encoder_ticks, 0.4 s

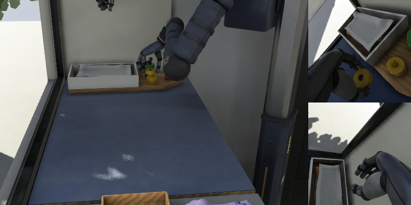R joints 93 -17 -84 49 57 -77 61, 623 196 1293, 0 0 -100, 99 13 0, 20, tips 15 29 124, 21 64 125, 4 65 125, -13 65 121, -28 66 109. L joints 15 33 -49 127 -2 -101 75, 415 166 1046, -1 0 -100, -91 -41 1, 40, tips 15 -17 125, 24 -72 126, 6 -73 125, -10 -41 64, -21 -40 58. Torso joints 935. Base. Camera -416 1414 1544, 50 -77 -40, -84 -55 1
3111,1850,1092,2604,2696,1173,2745,20,15,29,124,21,64,125,4,65,125,-13,65,121,-28,66,109,2220,2426,1493,3488,2020,899,2905,40,15,-17,125,24,-72,126,6,-73,125,-10,-41,64,-21,-40,58,935,0,0,2048

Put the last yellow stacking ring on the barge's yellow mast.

3111,1849,1091,2603,2696,1173,2745,20,15,29,124,21,64,125,4,65,125,-13,65,121,-27,66,109,2291,2313,1451,3397,1992,857,2903,38,15,-19,124,24,-71,125,6,-72,125,-10,-41,65,-21,-39,58,936,0,0,2048
